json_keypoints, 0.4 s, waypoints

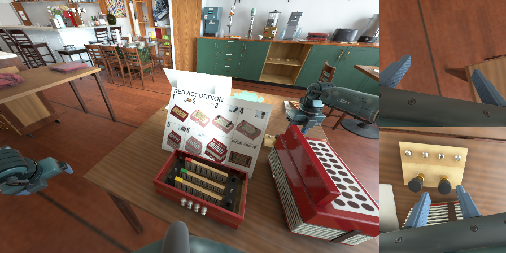R 549 -501 104, -1 0 -100, -17 -99 0, 46. L 417 454 79, 38 30 -87, 61 -79 -1, 107. Base. Head -4 38. Camera 115 -6 522, 78 -6 -62, -7 -100 0
{"right": {"points": [550.2, -501.3, 223.6, 555.0, -469.1, 103.6, 544.0, -533.7, 103.6]}, "left": {"points": [370.8, 417.3, 183.5, 455.6, 403.7, 78.4, 378.3, 504.0, 79.3]}, "base": [0.0, 0.0, 0.000], "head": [-0.073, 0.666]}

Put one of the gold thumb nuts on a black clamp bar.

{"right": {"points": [552.0, -505.4, 194.8, 556.0, -477.1, 74.8, 546.3, -533.8, 74.9]}}
